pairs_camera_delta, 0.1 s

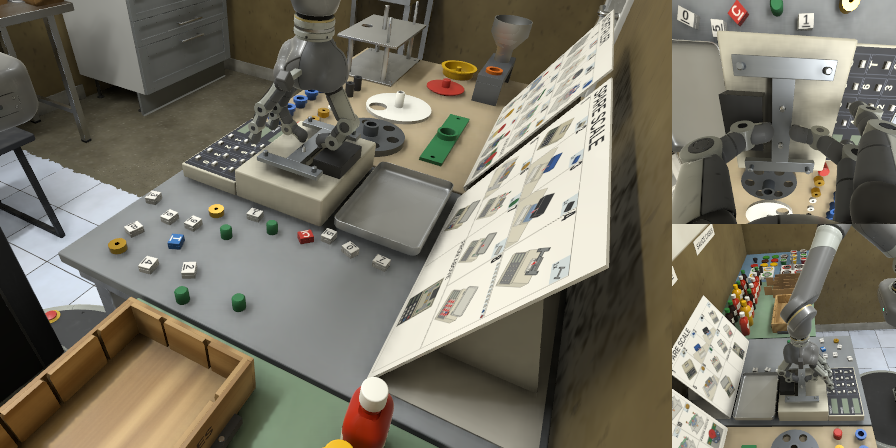R -45 -143 780, -7 78 63, -89 -33 31, 18, tips 0 -25 159, 30 94 177, 0 16 161, -30 96 176. Camera 470, 7 -77 -63

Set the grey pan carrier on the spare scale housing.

position x=-1 y=-1 z=-1 grip=+6 thumb thumb_x=+0 thumb_y=-2 thumb_z=+0 index index_x=+0 index_y=+5 index_z=-2 middle middle_x=+0 middle_y=+5 middle_z=+0 ring ring_x=+0 ring_y=+5 ring_z=-2
